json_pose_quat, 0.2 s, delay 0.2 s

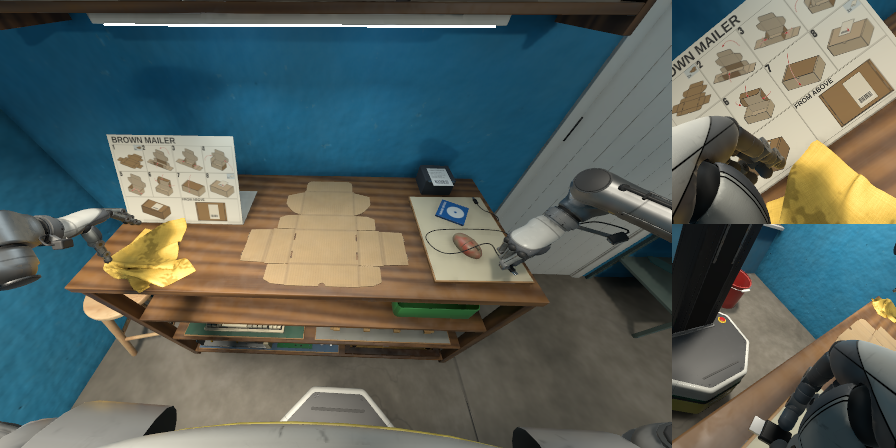R 483 -450 905, 1 0 -100, -35 94 -1, 2, tips 18 38 122, 19 65 123, 7 48 68, -11 46 61. L 502 629 931, 14 0 -99, -99 -2 -14, 104, tips 9 10 133, 25 -112 135, 6 -113 135, -11 -113 131. Base. Head 3 47. Camera 132 4 1430, 67 3 -74, 5 -100 0
{"right": {"position": [0.483, -0.450, 0.905], "rotation": [0.004, -0.177, 0.984, -0.002], "gripper": 0.002, "thumb": [0.018, 0.038, 0.122], "index": [0.019, 0.065, 0.123], "middle": [0.007, 0.048, 0.068], "ring": [-0.011, 0.046, 0.061]}, "left": {"position": [0.502, 0.629, 0.931], "rotation": [0.051, -0.712, 0.699, -0.051], "gripper": 0.104, "thumb": [0.009, 0.010, 0.133], "index": [0.025, -0.112, 0.135], "middle": [0.006, -0.113, 0.135], "ring": [-0.011, -0.113, 0.131]}, "base": [0.000, 0.000, 0.000], "head": [0.046, 0.827]}

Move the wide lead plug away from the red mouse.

{"right": {"position": [0.470, -0.483, 0.892], "rotation": [-0.001, -0.407, 0.914, -0.001], "gripper": 0.000, "thumb": [0.019, 0.049, 0.118], "index": [0.021, 0.055, 0.119]}, "left": {"middle": [0.007, -0.113, 0.135]}}
